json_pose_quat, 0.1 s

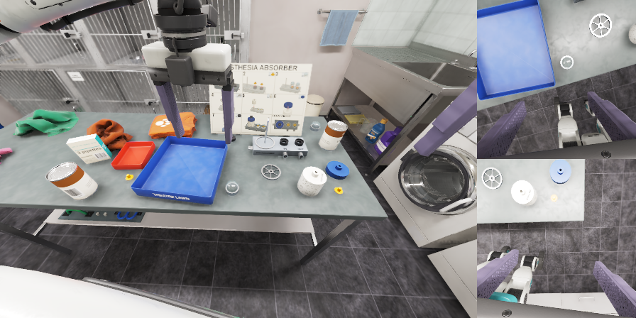R 403 -309 335, 0 0 -100, 0 -100 0, 128. L 419 154 287, 0 0 -100, 2 -100 0, 105. Base. Camera 149 16 503, 69 15 -71, 21 -98 0
{"right": {"position": [0.403, -0.309, 0.335], "rotation": [0.000, -1.000, 0.000, 0.000], "gripper": 0.128}, "left": {"position": [0.419, 0.154, 0.287], "rotation": [0.000, 1.000, 0.012, 0.001], "gripper": 0.105}, "base": [0.000, 0.000, 0.000]}

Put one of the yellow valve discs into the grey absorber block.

{"right": {"position": [0.403, -0.308, 0.335]}, "left": {"position": [0.422, 0.199, 0.268], "rotation": [0.000, 0.999, 0.042, 0.001], "gripper": 0.065}}
